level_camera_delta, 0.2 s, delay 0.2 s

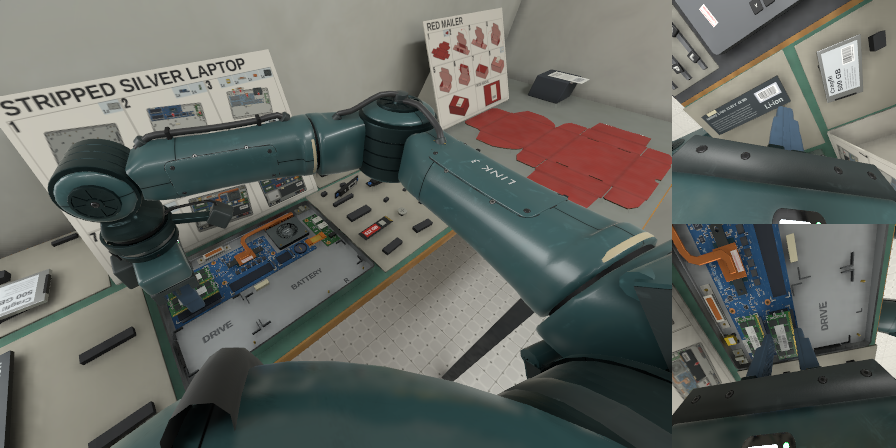R -218 359 202, 0 100 0, 61 0 -79, 29. L -462 291 113, 0 100 -1, 4 1 100, 0. Base. Head -20 46. Camera 401, 0 72 70, 100 0 0

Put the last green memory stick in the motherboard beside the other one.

R501505500500499500489 L500500500500500500501 B500500500
